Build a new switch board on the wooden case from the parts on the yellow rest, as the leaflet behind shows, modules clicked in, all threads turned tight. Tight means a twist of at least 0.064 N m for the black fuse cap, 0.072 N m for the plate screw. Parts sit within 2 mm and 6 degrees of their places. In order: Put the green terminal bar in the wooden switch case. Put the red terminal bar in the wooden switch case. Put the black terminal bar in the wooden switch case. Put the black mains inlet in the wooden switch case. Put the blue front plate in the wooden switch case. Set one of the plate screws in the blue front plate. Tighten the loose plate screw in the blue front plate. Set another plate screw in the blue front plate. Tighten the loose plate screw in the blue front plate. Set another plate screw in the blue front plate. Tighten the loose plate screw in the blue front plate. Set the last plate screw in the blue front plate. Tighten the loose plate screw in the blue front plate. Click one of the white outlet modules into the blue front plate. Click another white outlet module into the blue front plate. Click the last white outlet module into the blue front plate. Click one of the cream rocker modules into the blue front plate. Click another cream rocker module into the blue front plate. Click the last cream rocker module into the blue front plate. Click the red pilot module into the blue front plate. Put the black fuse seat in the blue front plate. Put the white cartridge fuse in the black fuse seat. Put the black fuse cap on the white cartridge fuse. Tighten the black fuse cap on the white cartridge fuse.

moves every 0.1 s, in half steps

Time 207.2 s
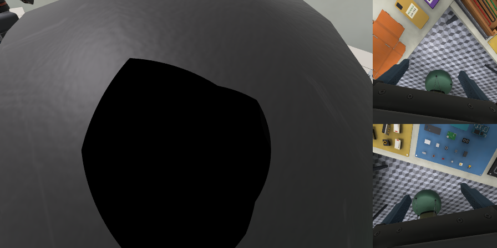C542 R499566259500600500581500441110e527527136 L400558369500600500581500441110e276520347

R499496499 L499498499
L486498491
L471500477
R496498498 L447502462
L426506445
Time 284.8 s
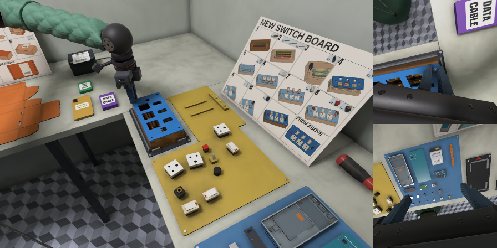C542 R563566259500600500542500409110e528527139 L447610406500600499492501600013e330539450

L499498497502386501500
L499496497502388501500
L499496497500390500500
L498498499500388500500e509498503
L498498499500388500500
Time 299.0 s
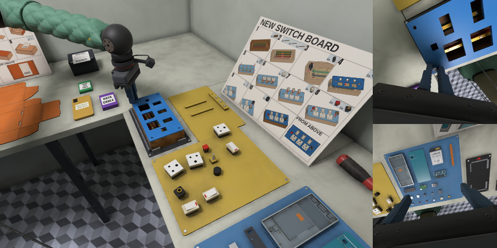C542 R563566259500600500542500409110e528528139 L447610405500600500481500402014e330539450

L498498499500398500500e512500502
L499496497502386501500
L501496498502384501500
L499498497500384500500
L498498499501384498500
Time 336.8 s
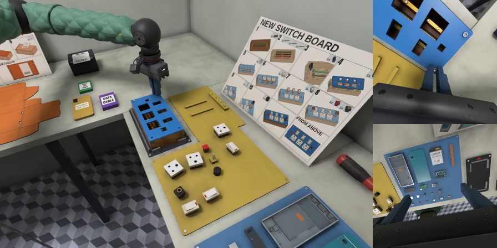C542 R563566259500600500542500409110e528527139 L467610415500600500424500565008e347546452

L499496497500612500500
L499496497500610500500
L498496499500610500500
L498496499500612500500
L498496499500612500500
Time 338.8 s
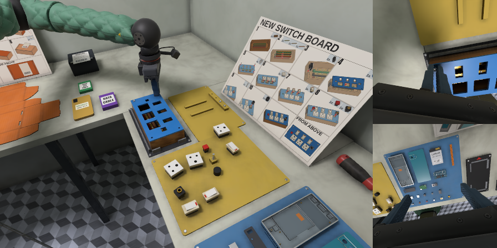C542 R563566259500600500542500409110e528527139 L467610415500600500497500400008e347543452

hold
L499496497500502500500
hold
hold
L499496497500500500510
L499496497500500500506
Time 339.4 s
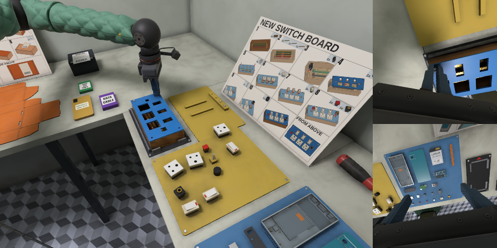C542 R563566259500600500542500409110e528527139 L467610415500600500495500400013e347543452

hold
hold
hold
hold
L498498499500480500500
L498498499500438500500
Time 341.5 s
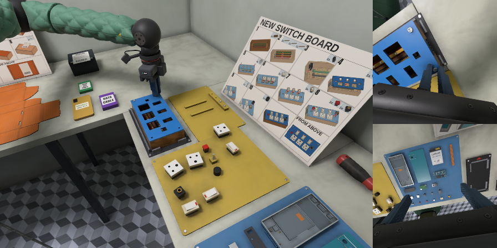C542 R563566259500600500542500409110e528527139 L467610415500600500519500598014e347545452

L498496499500386500500
L498496499500388500500
L499496497500386500500e510504501
L499498497500390500500
L499496497500386500500
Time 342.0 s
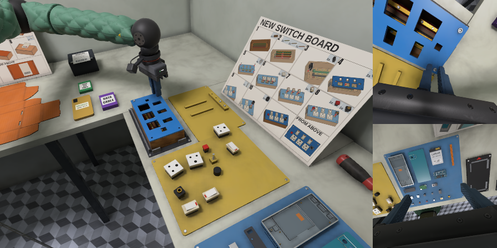C542 R563566259500600500542500409110e528528139 L467610415500600500427500568014e347545452

L499498497500390500500
L499496497500388500500e510504501
L500496500500388500500
L500496500500388500500
L499498497500386500500
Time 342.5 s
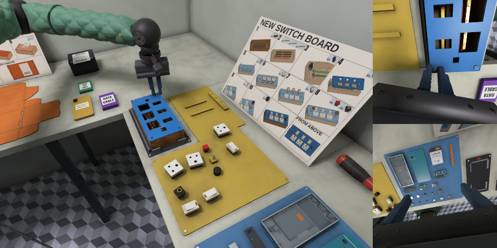C542 R563566259500600500542500409110e528528139 L467610415500600500403500474014e347546452

L499498497500398500500
L499498497500438500500e515500501
L499496497500476500486
hold
hold
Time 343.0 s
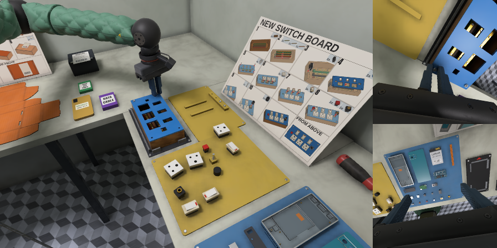C542 R563566259500600500542500409110e528527139 L467610415500600500426500432008e347546452

hold
L498498499500512500500
L498498499500550500500
L498498499500588500500
L498498499500608500500
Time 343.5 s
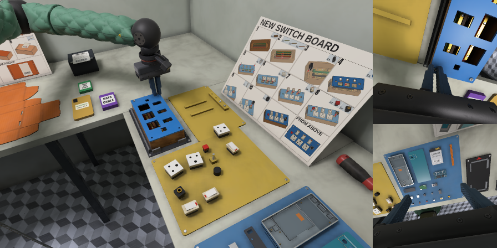C542 R563566259500600500542500409110e528527139 L467610415500600500413500451008e347546452

L498498499500608500500
L498498499502584501500
L500498500502558501500
L500498500500542500500
L499498497501538498500e510496501
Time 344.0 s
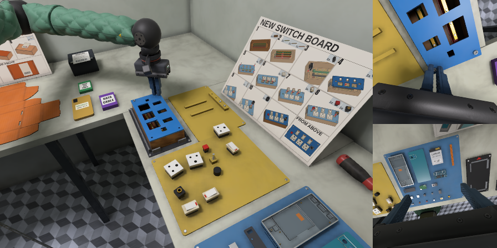C542 R563566259500600500542500409110e528527139 L467610415499600500404499527008e347547452

L499496497501538498500
L499496497500538500500
L498496499500558500500
L498496499500586500500
L499496497500608500500
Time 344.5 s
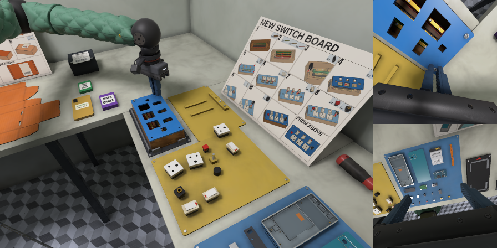C542 R563566259500600500542500409110e528528139 L467610415500600500428500570008e347546452

L499496497500614500500
L499496497500614500500e512496502
L499496497500612500500
L499496497500612500500
L499496497500612500500
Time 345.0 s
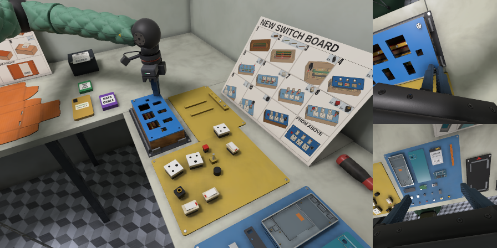C542 R563566259500600500542500409110e528528139 L467610415500600500520500598008e347545452

L499496497500614500500
L499496497500614500500
L499496497500614500500e512494502
L499496497500612500500
L499496497500606500500
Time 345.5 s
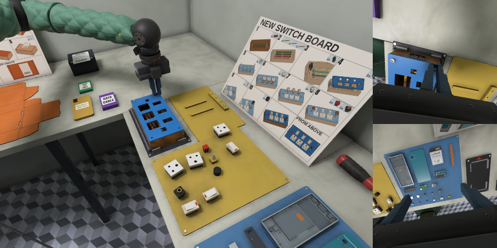C542 R563566259500600500542500409110e528527139 L467610415500600500594500534008e347544452

L499496497500578500500
L499496497500464500500
hold
hold
L498498499
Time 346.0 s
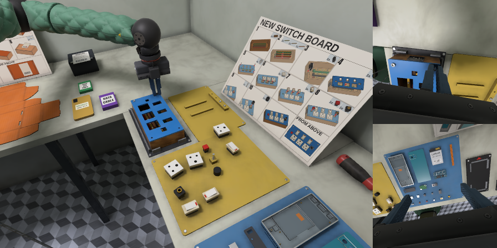C542 R563566259500600500542500409110e528527139 L467610415500600500595500532007e347544452

hold
L498498499500524500500
L498498499500566500500e515498501
L498498499500598500500
L498498499500612500500
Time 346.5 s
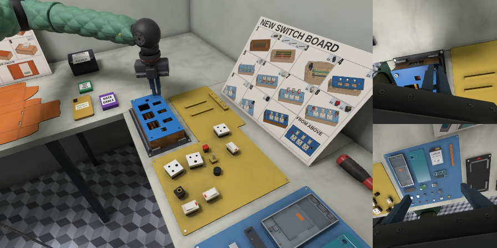C542 R563566259500600500542500409110e528527139 L467610415500600500600500503007e347544452

L498498499500616500500
L498498499500618500500
L498498499500616500500e512496502
L498498499502618501500
L498498499502616501500
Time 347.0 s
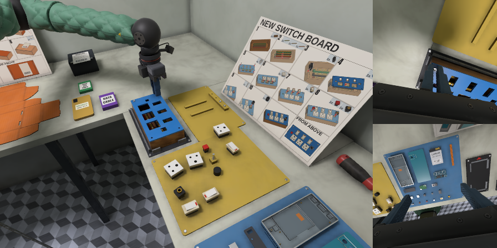C542 R563566259500600500542500409110e528528139 L467610415500600500544500410008e347543453

L498498499500618500500
L498498499500594500500
L498498499500552500500
hold
hold
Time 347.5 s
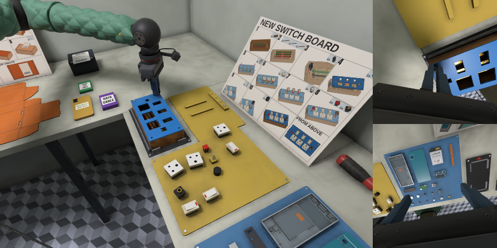C542 R563566259500600500542500409110e528528139 L467610415500600500481500402007e347543453

hold
L499498497500500500510
L499498497500500500506
hold
hold
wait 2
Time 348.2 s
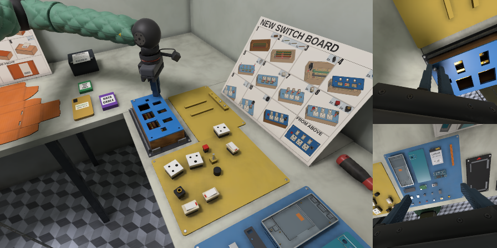C542 R563566259500600500542500409110e528528139 L467610415500600500481500402013e347543453

L498498499501480498500
L498498499500436500500e510498501
L498496499500400500500
L501496498502386501500
L501498498500384500500
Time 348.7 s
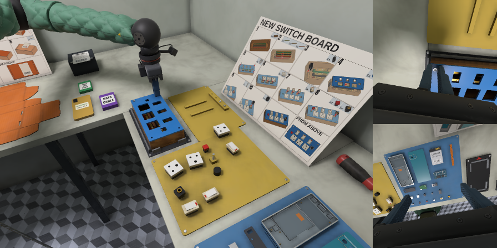C542 R563566259500600500542500409110e528527139 L467610415500600500530500405013e347543453

L499498497500386500500
L498496499500384500500
L498496499500386500500e510500501
L498498499500386500500
L499496497500384500500
